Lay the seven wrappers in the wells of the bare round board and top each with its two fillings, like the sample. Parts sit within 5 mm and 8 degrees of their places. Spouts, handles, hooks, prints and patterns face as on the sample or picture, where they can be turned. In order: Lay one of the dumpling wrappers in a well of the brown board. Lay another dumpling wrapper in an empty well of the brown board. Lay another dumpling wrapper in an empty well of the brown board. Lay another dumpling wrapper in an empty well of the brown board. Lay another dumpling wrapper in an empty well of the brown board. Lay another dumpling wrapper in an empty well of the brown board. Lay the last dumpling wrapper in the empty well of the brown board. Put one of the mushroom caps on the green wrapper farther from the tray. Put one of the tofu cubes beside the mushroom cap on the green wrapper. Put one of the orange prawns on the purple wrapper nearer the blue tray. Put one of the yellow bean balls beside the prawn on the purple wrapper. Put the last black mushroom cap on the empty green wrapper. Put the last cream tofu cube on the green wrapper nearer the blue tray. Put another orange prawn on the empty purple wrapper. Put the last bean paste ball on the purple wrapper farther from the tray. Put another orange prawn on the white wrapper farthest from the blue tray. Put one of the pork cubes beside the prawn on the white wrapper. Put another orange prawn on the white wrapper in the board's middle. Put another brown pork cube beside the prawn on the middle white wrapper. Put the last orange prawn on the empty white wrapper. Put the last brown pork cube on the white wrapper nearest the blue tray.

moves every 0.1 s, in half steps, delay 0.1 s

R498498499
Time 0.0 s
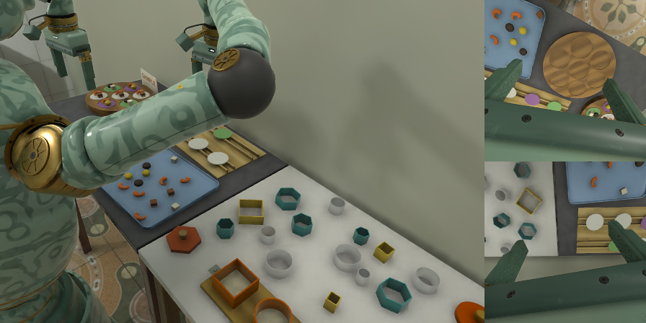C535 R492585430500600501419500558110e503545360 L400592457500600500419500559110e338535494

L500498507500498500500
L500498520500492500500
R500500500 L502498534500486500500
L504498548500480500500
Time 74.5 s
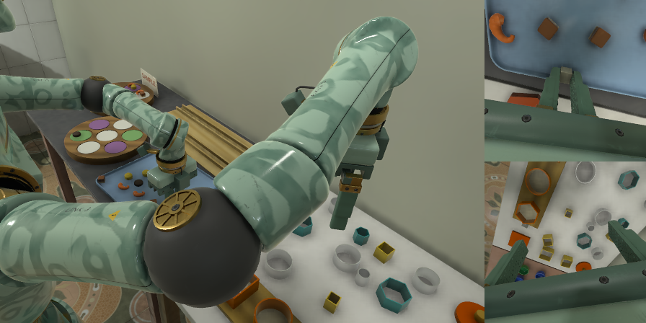C535 R541585350500600500513500599110e496552297 L466652411500600500569500572016e412599458

L490446507501498498500
L475440519500492500500
L451452541500486500500
L430472562500482500500e440478572
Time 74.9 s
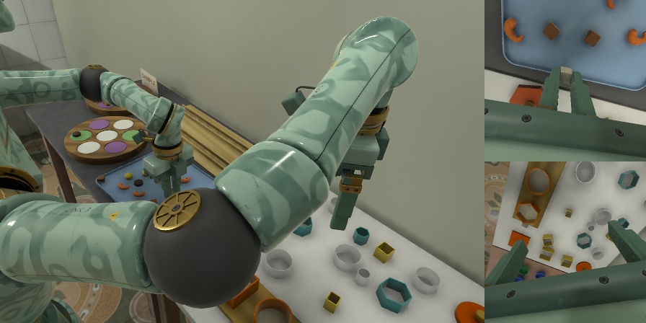C535 R541585350500600500513500599110e496552297 L462641414500600500566499575016e408590465

L415488576499476502500e421492581
L407496583499472502500
L404500583499472502500
L403500585499472502500
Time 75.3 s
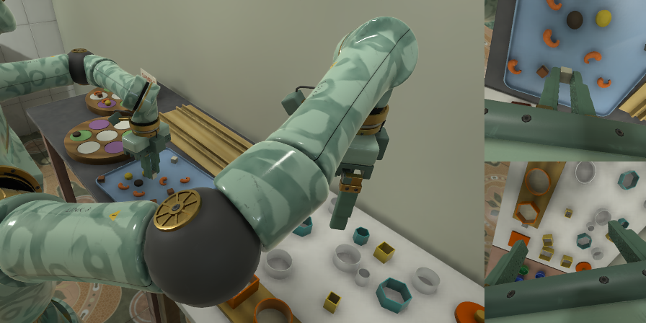C535 R541585350500600500513500599110e496552298 L444639430501600500552499585016e389588482

L403500585500472503500e383496554
L403500585502472501500e376500544
L403500585502470501500
L403500585499470502500
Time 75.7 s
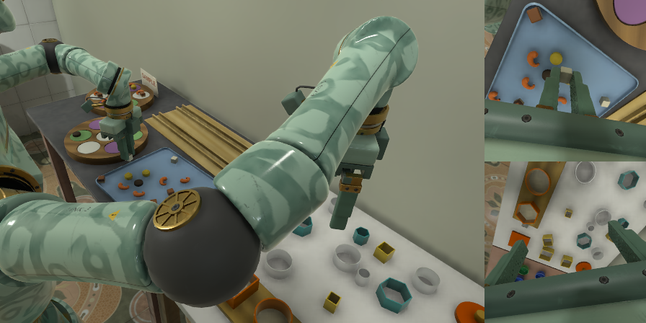C535 R541585350500600500513500599110e496552297 L424639448501600500533499594016e362587492

L403502585499472502500
L401502583500472503500
L401500583500470503500
L404502583502472501500
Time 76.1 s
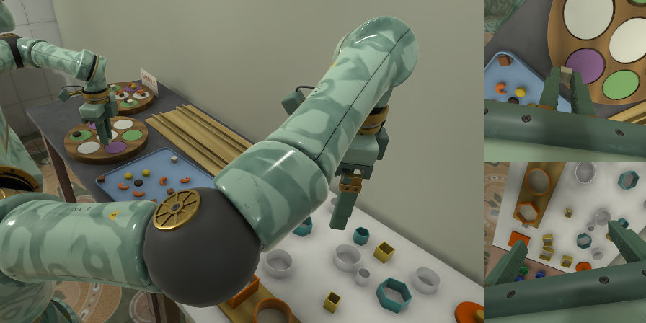C535 R541585350500600500513500599110e496552297 L403639466501600500512500599016e332586492

L413506577502474501500
L425510566500476500500
L442514549500482500500
L460514533502488501500
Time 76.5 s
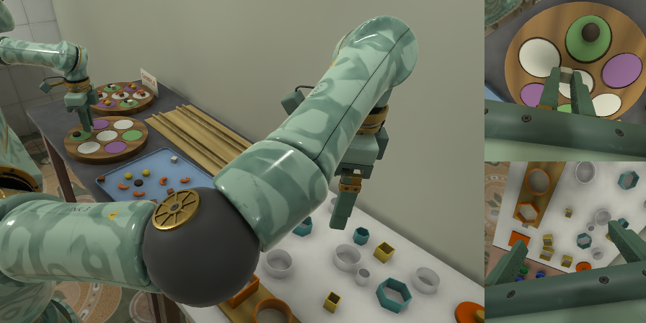C535 R541585350500600500513500599110e496552297 L387640481501600500494501600016e313585485

L479508517
hold
hold
hold
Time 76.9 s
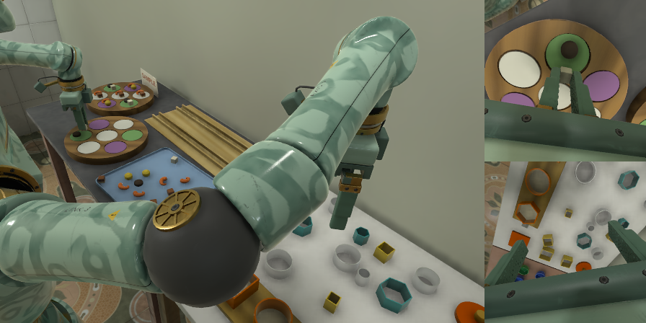C535 R541585350500600500513500599110e496552297 L383642485501600500490500600016e310585484

L501508498
L503518500499502502500
L502520501
L500516500500502500500
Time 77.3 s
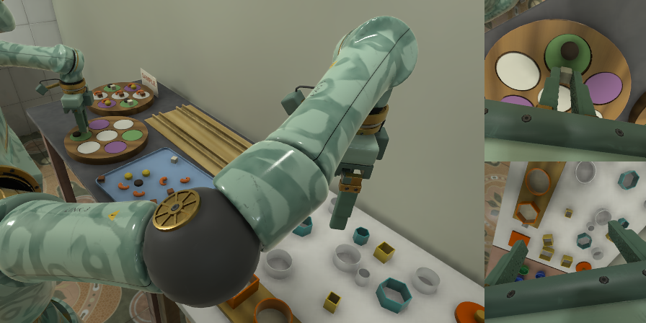C535 R541585350500600500513500599110e496552298 L383645485500600500491500600016e311586484

L498512499
L498508499500500500506
hold
hold
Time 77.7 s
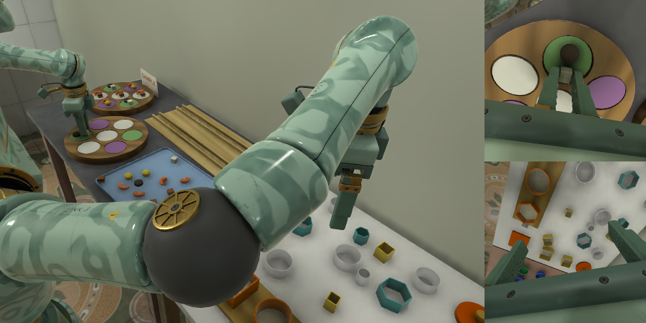C535 R541585350500600500513500599110e496552298 L383647485500600500492500600022e311587484

hold
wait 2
L501484498
L506468495
L527472481
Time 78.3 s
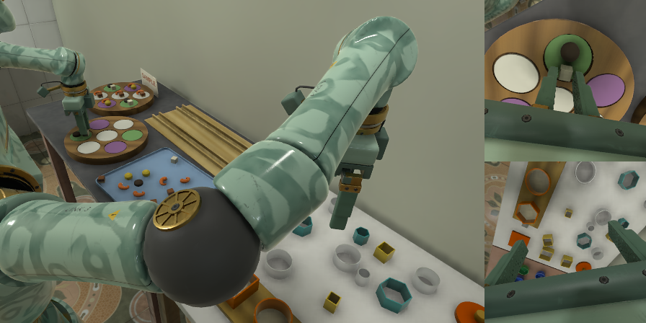C535 R541585350500600500513500599110e496552298 L384644484500600500492500600022e312586485

L549486465500502500516
L572494452
L584498443500502500500
L594498436
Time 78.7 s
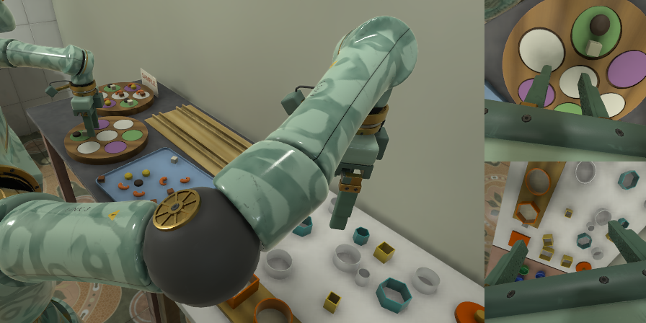C535 R541585350500600500513500599110e496552298 L398642475500600500493500600038e328588491

L599498432500502500500
L600498431501504498500
L599500432
L599500432498502499500
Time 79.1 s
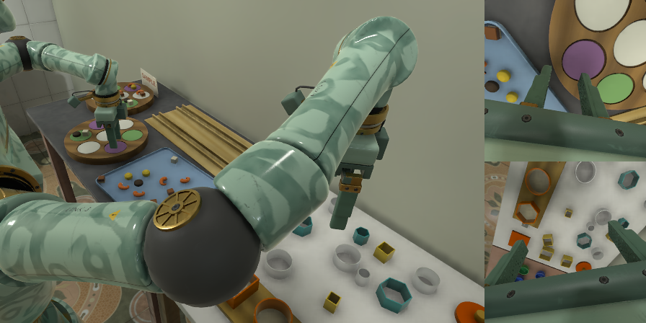C535 R541585350500600500513500599110e496552298 L419642460500600501495499600038e356588493

L600500431498504499500
L602500432
L599502432500504497500
L588512441
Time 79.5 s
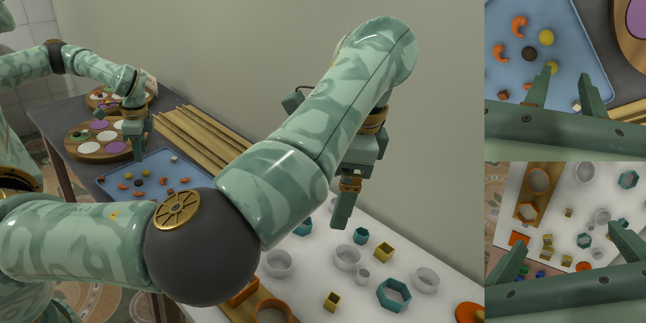C535 R541585350500600500513500599110e496552298 L441642445499600500497500600038e382587486

L573522450
L551528466501502498500
L533528480
L514518491
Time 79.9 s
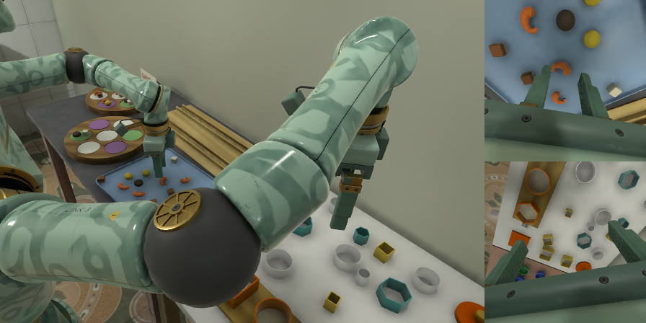C535 R541585350500600500513500599110e496552298 L453648437499600501498499600038e394591478

L504506498498500499500
hold
hold
L497508500
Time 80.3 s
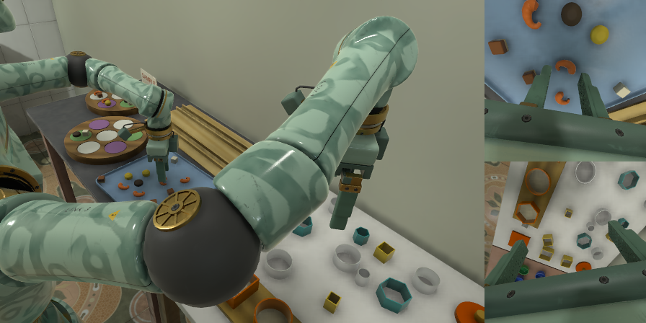C535 R541585350500600500513500599110e496552298 L454649437500600500498500600038e394591478

L497518500
L499524502
L499522502e496524499
L500516500
